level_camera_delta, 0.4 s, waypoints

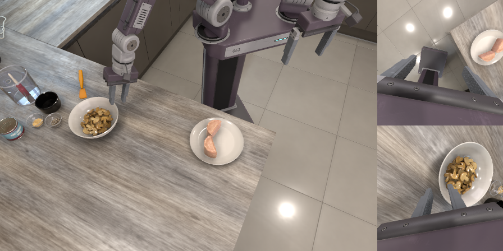R -285 770 606, -31 93 -18, -80 -36 -48, 36. L 350 547 601, 0 100 0, -95 0 -31, 110. Camera 869, -1 85 53, 100 1 0

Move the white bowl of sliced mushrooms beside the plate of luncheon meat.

R488531495500500501484 L500500500
